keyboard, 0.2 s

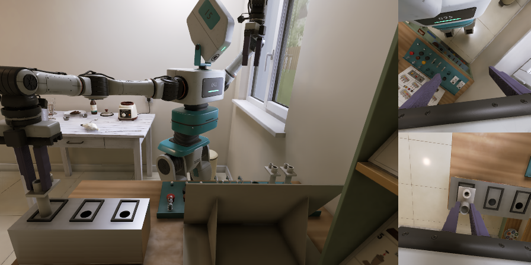R -396 319 452, 0 100 0, 100 0 6, 25. L 246 -7 1023, 0 100 0, 59 0 81, 128. Base. Camera 539, 2 33 94, 100 -5 0

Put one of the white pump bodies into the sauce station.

R> f28 x25
